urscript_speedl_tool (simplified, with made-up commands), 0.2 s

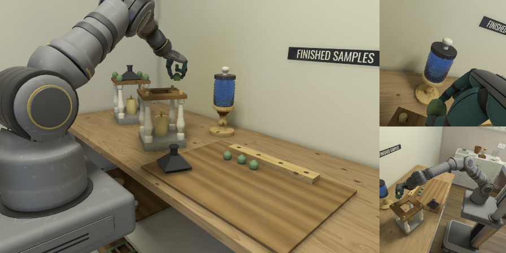R -44 134 1026, -5 91 41, 99 -1 13, 13, tips 13 22 104, 13 57 105, 5 38 53. Base. Camera 1199, 1 30 95, 100 -2 0

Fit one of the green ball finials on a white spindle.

speedl(in_tool([0.025, -0.020, 0.024, 0.07, 0.00, -0.06]), a=5)
rq_move(255)
set_thumb([0.000, 0.000, 0.000])
set_index([0.000, 0.000, 0.000])
set_middle([0.000, 0.000, 0.000])
set_base([0.000, 0.000, 0.00])
